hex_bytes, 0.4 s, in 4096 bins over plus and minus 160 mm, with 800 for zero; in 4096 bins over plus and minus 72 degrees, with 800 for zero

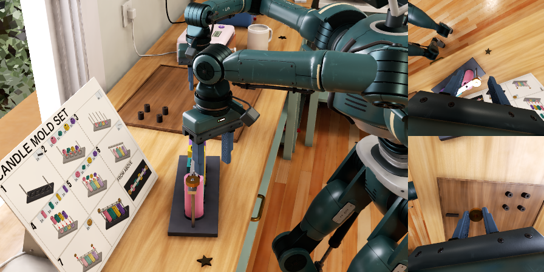R -15 654 1372, 0 100 0, -100 0 0, 29. L 19 578 863, 0 100 0, -80 1 -60, 56. Base. Camera 786, 0 51 86, 100 0 0

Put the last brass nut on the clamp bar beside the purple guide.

D587F669080380581ED8062A8779227FB802551870800800800
